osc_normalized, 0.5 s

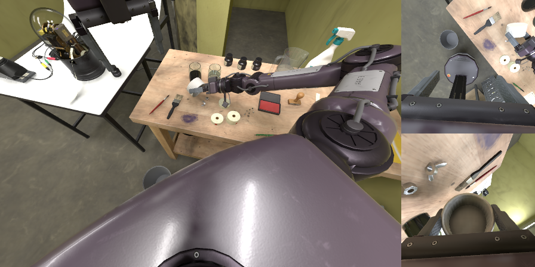R 554 -281 82, 65 66 -38, -41 72 56, 88. L 439 -64 393, 0 0 -100, 0 -100 0, 110. Camera 110 -37 579, 39 -24 -89, -52 -85 0

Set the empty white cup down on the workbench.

[-0.082, 0.090, 0.041, 0.192, 0.498, -0.223, -0.43, 0.000, 0.000, 0.000, 0.000, 0.000, 0.000, -1.00]
